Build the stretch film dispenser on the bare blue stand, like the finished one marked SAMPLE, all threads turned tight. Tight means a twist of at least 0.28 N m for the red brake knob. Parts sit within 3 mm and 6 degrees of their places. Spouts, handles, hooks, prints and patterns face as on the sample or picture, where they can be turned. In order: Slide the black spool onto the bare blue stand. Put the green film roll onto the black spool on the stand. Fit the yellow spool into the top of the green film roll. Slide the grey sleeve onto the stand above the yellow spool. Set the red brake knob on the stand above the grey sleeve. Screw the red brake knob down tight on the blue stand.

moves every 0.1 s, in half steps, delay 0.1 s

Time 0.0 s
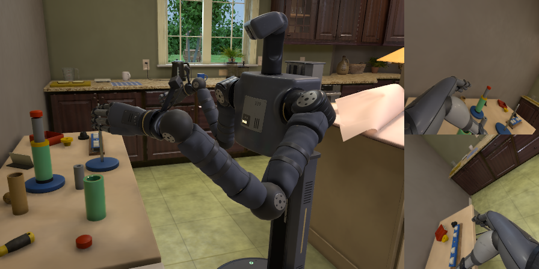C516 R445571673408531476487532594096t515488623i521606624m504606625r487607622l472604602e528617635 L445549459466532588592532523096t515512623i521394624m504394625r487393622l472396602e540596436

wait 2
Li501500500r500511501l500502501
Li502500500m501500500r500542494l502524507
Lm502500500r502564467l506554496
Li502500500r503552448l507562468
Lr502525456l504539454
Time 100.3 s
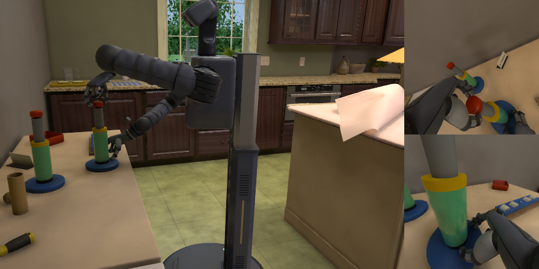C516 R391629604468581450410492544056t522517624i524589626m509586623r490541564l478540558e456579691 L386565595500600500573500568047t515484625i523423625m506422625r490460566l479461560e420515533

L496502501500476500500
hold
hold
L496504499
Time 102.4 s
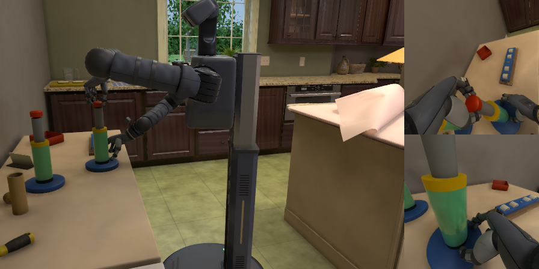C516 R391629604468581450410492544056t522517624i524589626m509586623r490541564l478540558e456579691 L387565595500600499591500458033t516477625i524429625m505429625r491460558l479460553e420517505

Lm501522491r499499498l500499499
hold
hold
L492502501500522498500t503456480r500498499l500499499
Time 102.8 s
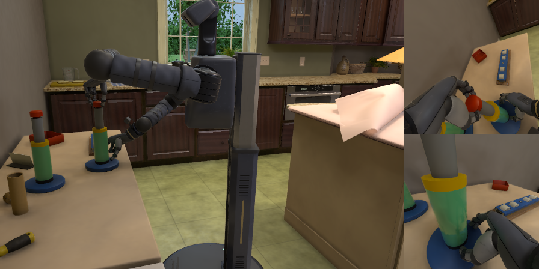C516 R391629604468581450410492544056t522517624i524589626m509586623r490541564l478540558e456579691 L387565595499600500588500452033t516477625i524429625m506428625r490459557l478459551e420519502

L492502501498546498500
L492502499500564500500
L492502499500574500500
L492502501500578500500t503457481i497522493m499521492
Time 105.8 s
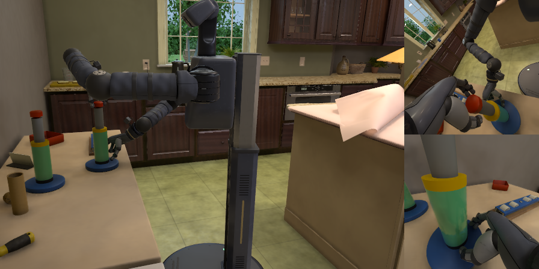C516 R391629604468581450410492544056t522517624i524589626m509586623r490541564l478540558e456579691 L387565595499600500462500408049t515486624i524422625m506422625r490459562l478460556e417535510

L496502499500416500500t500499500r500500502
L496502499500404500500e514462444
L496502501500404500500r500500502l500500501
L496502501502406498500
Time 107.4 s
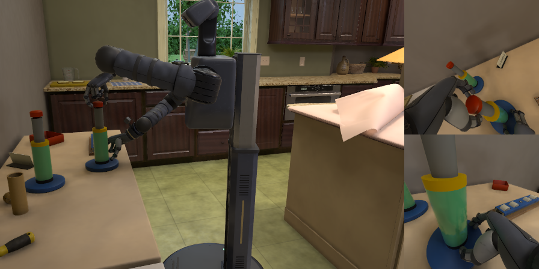C516 R391629604468581450410492544056t522517624i524589626m509586623r490541564l478540558e456579691 L387565595500600500573500568047t515484624i524422625m506422625r490459566l479461560e420515533

L496504499500474498500
hold
hold
L496504499500504500500t500497500i499503500m500503500
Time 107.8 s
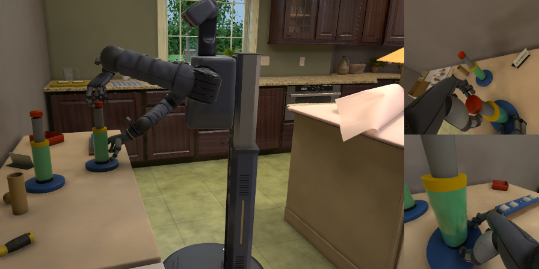C516 R391629604468581450410492544056t522517624i524589626m509586623r490541564l478540558e456579691 L387565595500600500554500584047t515484624i524422625m506422625r490459566l479461560e421515539

L496504499500510500500t500488500i499512500m500512500
L496502499500520498500i500512500m500512500
L494502501500532498500t500496499i500502499m500502499
L496502501500552500500t501479494i499508497m500507496r500500498l500499498
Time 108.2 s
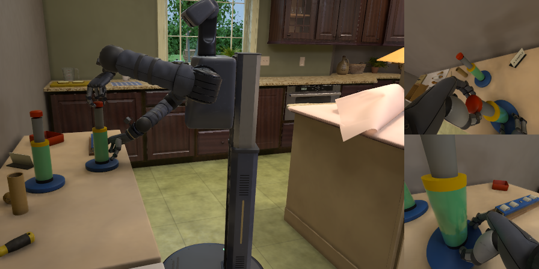C516 R391629604468581450410492544056t522517624i524589626m509586623r490541564l478540558e456579691 L387565594500600500560500580037t516480625i524428626m506429626r490459566l479461560e420515537

L496502501500572500500t503463486i498516495m499515493r500500497l501500497
L494502501500580500500t504457482i497522494m499520492e496488428
L494500499500582500500r500500497l501499497
L494500499500582500500t505457481i497524493m500522491r500500497l501500497
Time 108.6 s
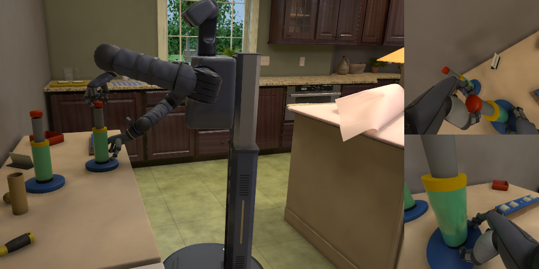C516 R391629604468581450410492544056t522517624i524589626m509586623r490541564l478540558e456579691 L387565595500600500590500544034t515477624i524428625m505428625r490459564l479461557e419513526

L492502501500580498500
L492502501500580498500t504457481r500500497l500500498e503514427
L494502501502578500500e506514432
L494502501502564500500r500500497l500500498
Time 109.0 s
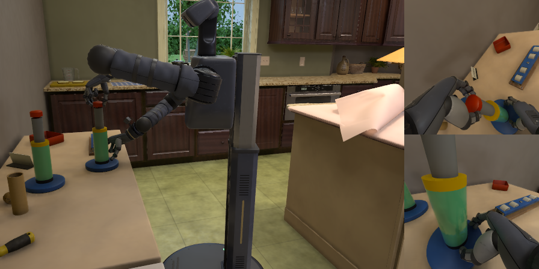C516 R391629604468581450410492544056t522517624i524589626m509586623r490541564l478540558e456579691 L387565594500600499599499486034t516477624i524428625m505429625r491460561l479461554e419515510

L494500501500546500500
L494500501500524500500r499499497l500499498
hold
L494500501500502500500
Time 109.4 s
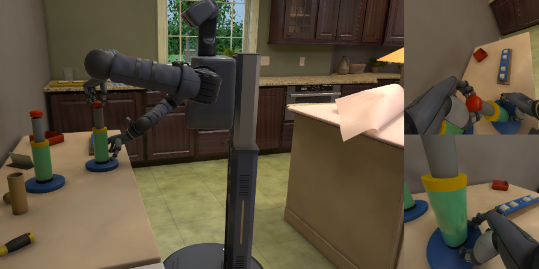C516 R391629604468581450410492544056t522517624i524589626m509586623r490541564l478540558e456579691 L387565594500600499588500453033t517477624i524428625m505430625r490459558l479460552e420518502

hold
Lt501456481m500520492r500498499l500499499
L494502501500504500500
L494502501500522500500
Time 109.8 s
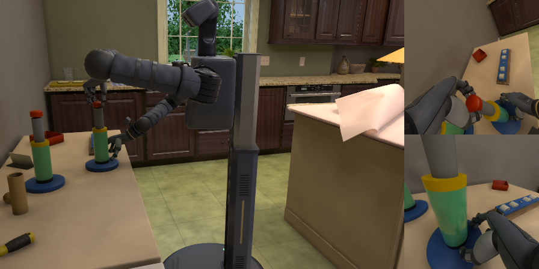C516 R391629604468581450410492544056t522517624i524589626m509586623r490541564l478540558e456579691 L387565594500600499588500452033t517477624i524428625m505430625r490458556l478459551e420518502

L494502501500544498500
L494502501500564498500
L496502501500574500500
L496502501500578500500
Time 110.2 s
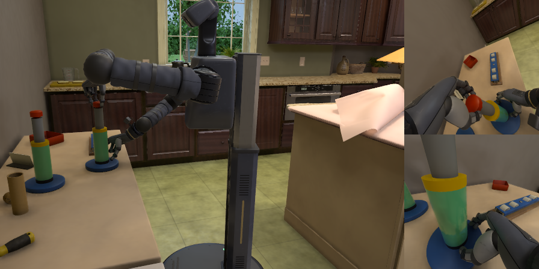C516 R391629604468581450410492544056t522517624i524589626m509586623r490541564l478540558e456579691 L387565594500600499570499429033t517477624i523428625m505430625r490457556l478458550e420522498

L494502501500580500500t500456480
L494502501500580500500
L496502501500580500500
Re501506496 L496502501500580500500e489524543
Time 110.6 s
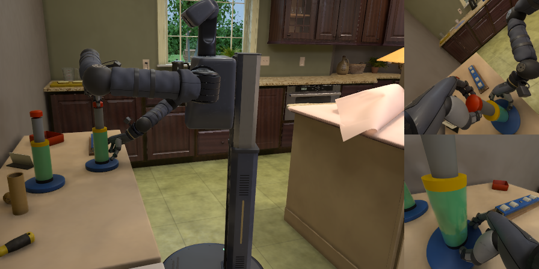C516 R391629604468581450410492544056t522517624i524589626m509586623r490541564l478540558e456579691 L387565594500600499522499402033t518477624i523428625m504430625r490457556l478458550e419530499

L496502501500576500500
L498502502500556500500t497457481
L498502502500532500500
L498502502500518500500t494457480m502519492
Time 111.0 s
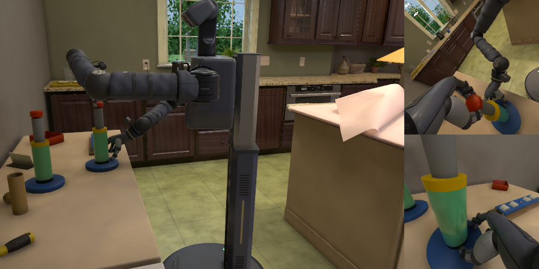C516 R391629604468581450410492544056t522517624i524589626m509586623r490541564l478540558e456579691 L386565594499600500473500404032t521477624i523428625m504431625r490457556l478458550e417535507

L500502500500516500500
L498502500498516500500t492457480
L496502501500498500500
hold
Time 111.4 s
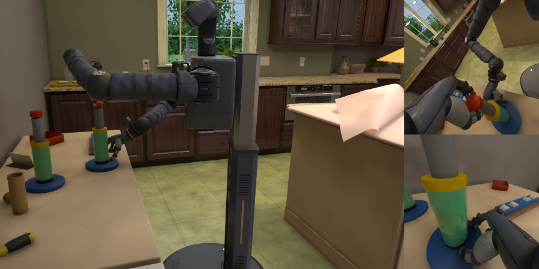C516 R391629604468581450410492544056t522517624i524589626m509586623r490541564l478540558e456579691 L386565595499600500463500407033t521477624i523428625m505431625r490457556l478458550e417535510

Lt491456480m500518492
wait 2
Lt491462485i498520494m501517493
Lt495483496i500509498m501507498
Lt500501500i500499500m500499500
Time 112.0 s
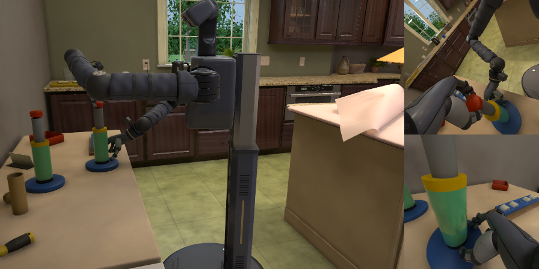C516 R391629604468581450410492544056t522517624i524589626m509586623r490541564l478540558e456579691 L386565595499600501467500406033t520477624i523428625m505430625r490457556l478458550e417535509

Lt500502500i500498500m500498500
Lt499502500i500497500m500497500
Lt498503500i500496500m500496500
Lt496507500i500494500m501492500r500501504l500501503
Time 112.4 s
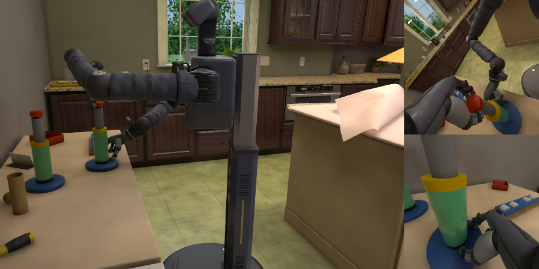C516 R391629604468581450410492544056t522517624i524589626m509586623r490541564l478540558e456579691 L386565595499600501466500406039t521481625i523425625m505428625r490457556l478458550e417535509

Lt495505500i500497500m501495500
Lt496502500i501500500r500502507l501502506
Lt497499500i500502500r500500504l501501503
Lr500499503l500500502
